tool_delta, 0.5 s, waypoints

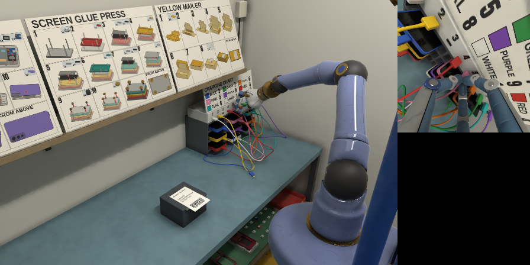R 178 574 1391, -59 62 51, 32 -39 86, 2, tips 0 -10 145, 5 3 143, -10 4 145. Base. Camera 759, 0 45 89, 100 0 0

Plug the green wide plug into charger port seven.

R500500500500501500514t500493501i510505503m495505501 B500500501
